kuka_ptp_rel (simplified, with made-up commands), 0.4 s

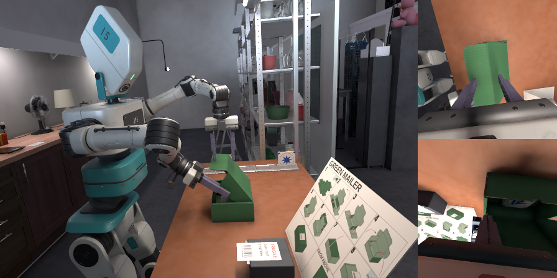R joints 95 19 -122 127 25 -89 125, 488 -74 116, 82 -1 -58, 3 100 3, 2. L joints 114 12 -107 81 115 -83 -26, 483 31 223, 0 0 -100, 100 1 0, 63. Torso joints 365. Base. Camera 550 -1011 552, -11 97 -23, 99 10 -8

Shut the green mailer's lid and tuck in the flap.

R: PTP_REL {A1 -0.01, A2 -0.01, A3 -0.01, A4 0.04, A5 -0.02, A6 -0.05, A7 0.03}
R: GRIP(0.0)
L: PTP_REL {A1 -2.70, A2 -0.38, A3 -0.78, A4 -0.66, A5 -2.12, A6 1.81, A7 -0.21}
L: GRIP(62.6)
